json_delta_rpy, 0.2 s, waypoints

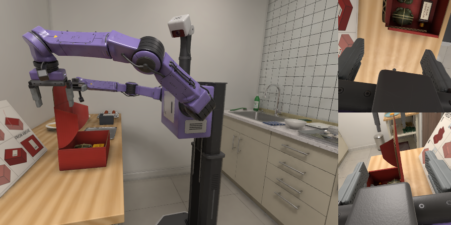R 618 -152 321, 1 100 -9, 100 -1 -1, 94. L 607 156 285, -2 -32 -95, -100 3 1, 94. Base. Camera 387 890 379, -28 -94 -18, -96 28 3

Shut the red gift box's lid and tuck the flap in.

{"right": {"position": {"x": 0.2, "y": -0.2, "z": -1.0}}, "left": {"position": {"x": 1.9, "y": -2.1, "z": 26.6}, "rotation": {"roll": 13.9, "pitch": -1.1, "yaw": 0.6}}}
